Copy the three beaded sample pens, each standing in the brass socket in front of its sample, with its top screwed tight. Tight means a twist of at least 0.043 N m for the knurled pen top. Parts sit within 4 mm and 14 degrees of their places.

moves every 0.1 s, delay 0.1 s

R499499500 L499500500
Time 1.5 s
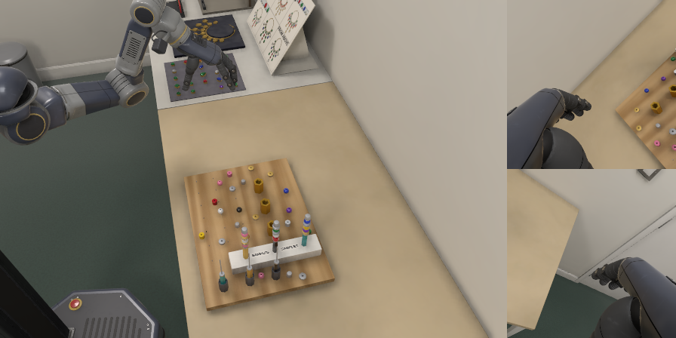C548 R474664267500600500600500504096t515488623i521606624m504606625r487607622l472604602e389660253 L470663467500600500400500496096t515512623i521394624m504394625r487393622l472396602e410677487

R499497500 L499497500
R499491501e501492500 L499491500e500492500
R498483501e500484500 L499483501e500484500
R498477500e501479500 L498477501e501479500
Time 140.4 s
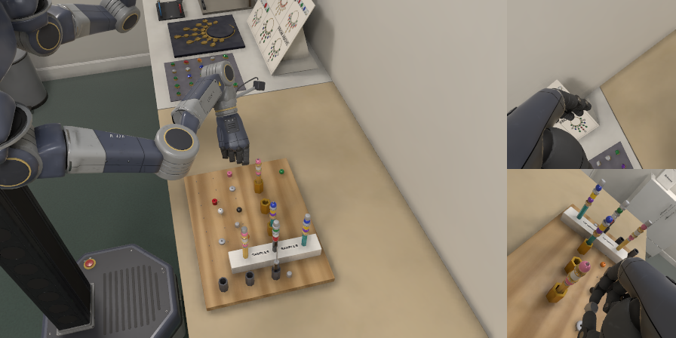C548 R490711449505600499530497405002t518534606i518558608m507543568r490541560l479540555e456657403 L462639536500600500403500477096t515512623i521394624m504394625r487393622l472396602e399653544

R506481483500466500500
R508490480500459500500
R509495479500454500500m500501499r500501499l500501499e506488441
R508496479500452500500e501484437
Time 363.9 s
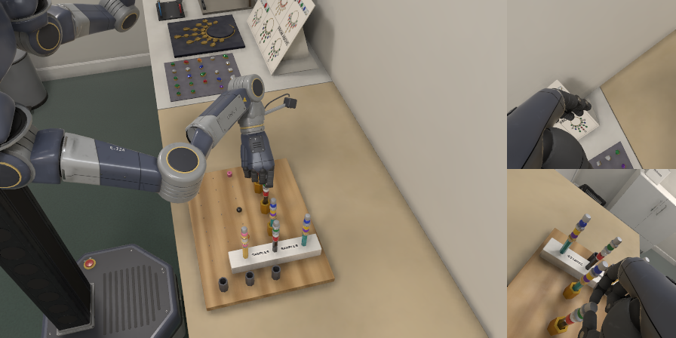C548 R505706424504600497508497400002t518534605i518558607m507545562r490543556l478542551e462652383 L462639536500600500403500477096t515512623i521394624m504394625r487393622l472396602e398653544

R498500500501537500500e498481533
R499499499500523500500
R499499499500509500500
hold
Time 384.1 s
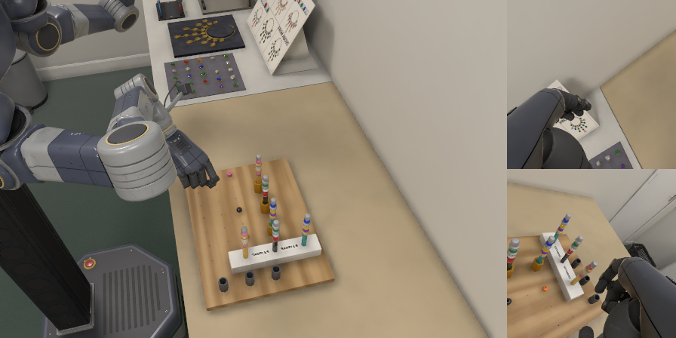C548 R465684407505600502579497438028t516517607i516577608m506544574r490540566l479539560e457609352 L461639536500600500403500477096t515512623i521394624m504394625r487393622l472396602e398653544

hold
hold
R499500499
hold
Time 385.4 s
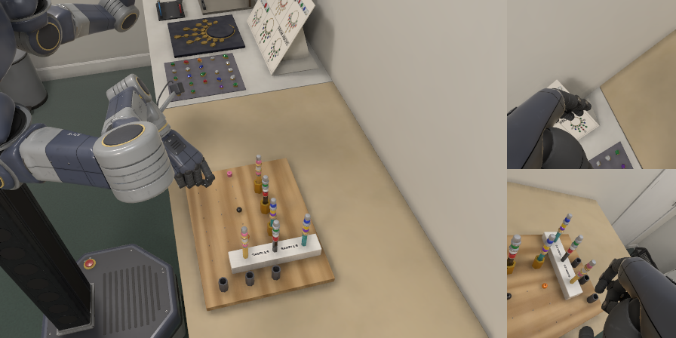C548 R464683406505600502580497440028t516517607i516577608m506544574r490540566l479539560e456608351 L462639536500600500403500477096t515512623i521394624m504394625r487393622l472396602e398653544

hold
hold
hold
hold
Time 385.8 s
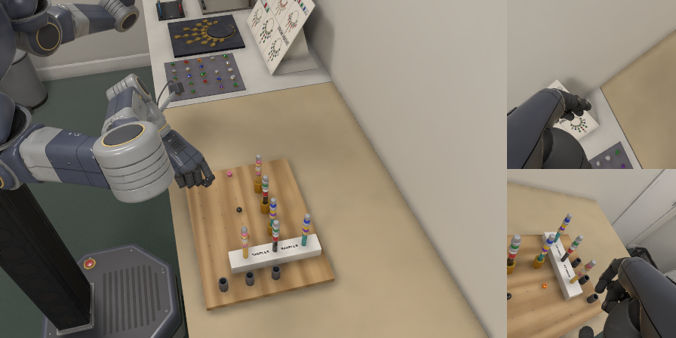C548 R464683406505600502580497440028t516517607i516577608m506544574r490540566l479539560e456608351 L462639536500600500403500477096t515512623i521394624m504394625r487393622l472396602e398653544

hold
hold
hold
hold
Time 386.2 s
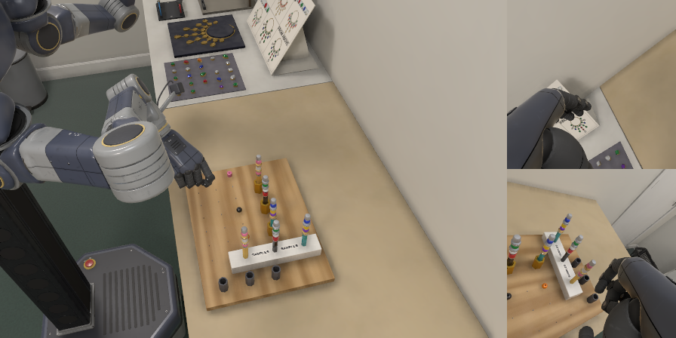C548 R464683406505600502580497440028t516517607i516577608m506544574r490540566l479539560e456608351 L462639536500600500403500477096t515512623i521394624m504394625r487393622l472396602e398653544

done
